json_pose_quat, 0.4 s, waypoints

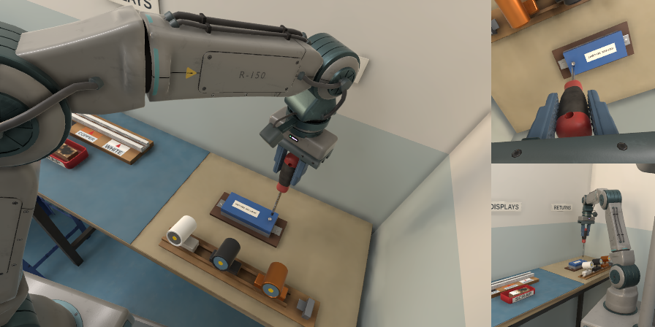R 433 -366 1043, 1 0 -100, 44 90 0, 33. Camera 65 -336 1433, 67 10 -73, 27 -96 12
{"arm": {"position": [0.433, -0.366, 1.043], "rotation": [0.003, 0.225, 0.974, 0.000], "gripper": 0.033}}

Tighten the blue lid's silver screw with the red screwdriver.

{"arm": {"position": [0.434, -0.364, 1.044], "rotation": [0.004, -0.239, 0.971, -0.003], "gripper": 0.024}}
